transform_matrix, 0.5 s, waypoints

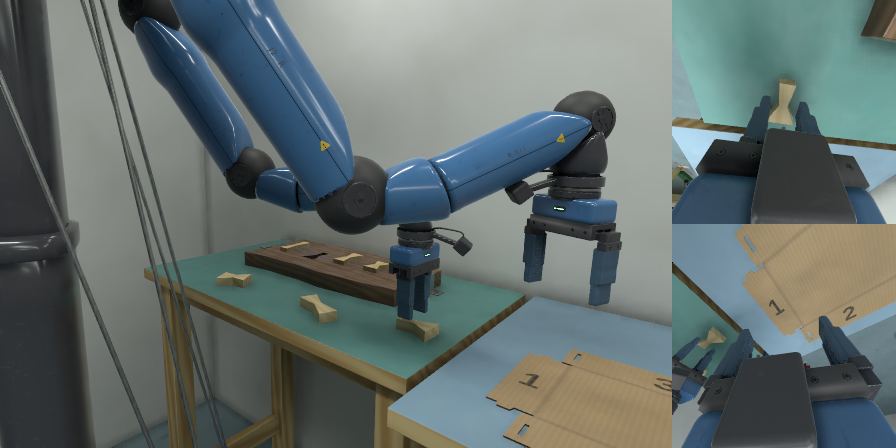R 560 -354 159, 0 0 -100, 0 -100 0, 94. L 482 -109 47, 0 0 -100, 93 36 0, 39. Base. Camera 15 -753 352, 42 89 -18, 90 -43 1
right matrix: 1.000 0.000 0.001 0.560 0.000 -1.000 0.001 -0.354 0.001 -0.001 -1.000 0.159; gripper: 0.094
left matrix: -0.358 0.934 0.000 0.482 0.934 0.358 -0.003 -0.109 -0.003 -0.001 -1.000 0.047; gripper: 0.039
base: 0.000 0.000 0.000

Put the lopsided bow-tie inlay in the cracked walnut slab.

right matrix: 1.000 0.000 0.002 0.561 0.000 -1.000 0.001 -0.353 0.002 -0.001 -1.000 0.159
left matrix: -0.356 0.935 0.001 0.482 0.935 0.356 -0.004 -0.109 -0.005 0.000 -1.000 0.024
